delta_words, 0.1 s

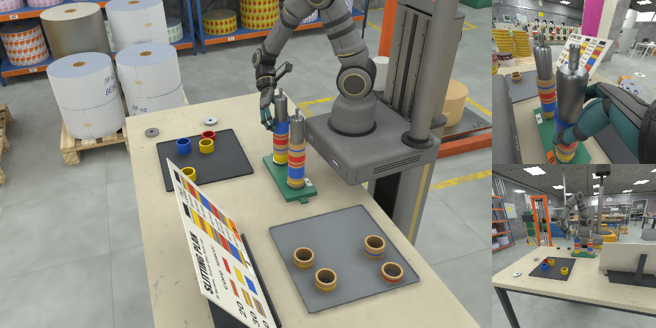R 68 694 1163, 51 78 -38, -60 0 -80, 64, tips 13 0 105, 18 77 106, 3 77 105. Base. Camera 1646, -3 59 81, 100 5 0

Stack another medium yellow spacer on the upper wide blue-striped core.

R left 6 up 2 away 4 tipaway 0 close 1t500501500i500501500m500501500 B500500500
